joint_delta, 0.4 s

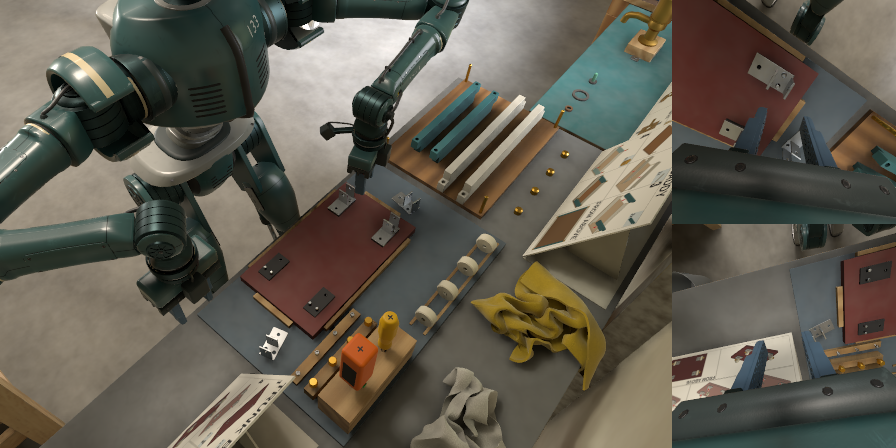R joints 96 78 -91 130 -86 93 -129, 336 -304 199, 0 0 -100, -2 100 0, 44. L joints 86 48 -102 130 79 -80 103, 322 155 100, -1 0 -100, -34 94 0, 43. Torso joints 405. Base. Camera 754 -457 963, -37 45 -81, 75 66 2

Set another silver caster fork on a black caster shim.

R501500501500501501500500 L507547508432525509712500 B500500500
